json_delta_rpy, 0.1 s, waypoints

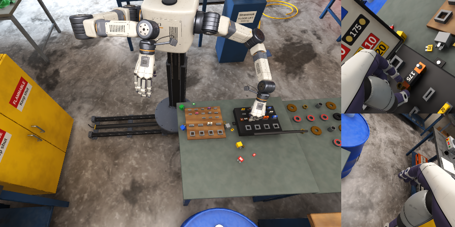R 521 20 1379, 0 0 -100, 100 0 0, 96, tips 15 -12 123, 21 106 124, 4 106 125, -13 107 122, -28 104 102. L 341 575 954, 0 0 -100, -100 9 0, 7, tips 18 -31 124, 16 -63 126, 6 -44 65, -10 -41 58, -22 -41 53. Base. Camera 1008 240 2019, -48 -14 -86, -22 98 -4

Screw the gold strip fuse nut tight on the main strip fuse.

{"right": {"position": {"x": 0.0, "y": -1.7, "z": -0.5}}, "left": {"position": {"x": 1.0, "y": -0.3, "z": 1.2}, "rotation": {"roll": 0.0, "pitch": 0.0, "yaw": 19.5}, "grip": 0.07, "thumb": {"thumb_x": -0.3, "thumb_y": 0.4, "thumb_z": 0.0}, "index": {"index_x": -0.7, "index_y": -0.9, "index_z": -0.3}, "ring": {"ring_x": -0.2, "ring_y": -0.1, "ring_z": -0.8}, "little": {"little_x": 0.3, "little_y": 0.0, "little_z": 0.1}}, "base": {"forward": 0.2, "left": -0.5, "turn_left": 0.0}}
